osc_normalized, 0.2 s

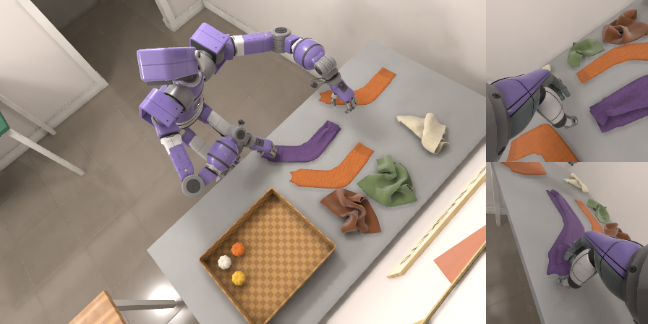R 423 -24 23, 0 0 -100, 92 40 0, 39, tips 15 20 124, 21 74 125, 4 74 125, -13 75 122. L 656 278 135, 0 1 -100, -99 16 0, 47, tips 15 -16 124, 21 -78 125, 4 -78 125, -13 -78 122. Base. Camera 885 -509 1311, -37 27 -89, 84 52 -19

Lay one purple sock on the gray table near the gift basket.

[0.001, 0.000, -0.008, 0.000, 0.000, 0.000, 0.18, 0.000, 0.000, 0.000, 0.000, 0.000, 0.000, 0.000, 0.000, 0.000, 0.000, 0.000, 0.000, 0.000, 0.000, 0.000, 0.000, 0.000, 0.000, 0.01, 0.000, 0.000, 0.000, 0.000, 0.000, 0.000, 0.000, 0.000, 0.000, 0.000, 0.000, 0.000, 0.000, 0.000, 0.000]
